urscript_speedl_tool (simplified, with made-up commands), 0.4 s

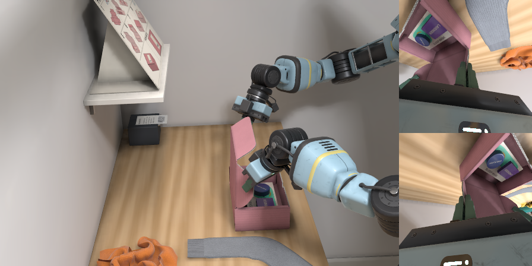R 89 776 1536, -42 80 -43, 73 3 -68, 2. L 94 777 1258, -43 80 41, -72 -3 -69, 2. Base. Camera 1716, -2 44 90, 100 5 0

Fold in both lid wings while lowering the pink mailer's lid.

right: speedl(in_tool([-0.003, 0.065, 0.000, 0.67, 0.04, 0.98]), a=5)
right: rq_move(255)
left: speedl(in_tool([-0.001, -0.060, -0.004, -0.66, 0.05, -1.00]), a=5)
left: rq_move(255)
set_base([0.000, 0.000, 0.000])
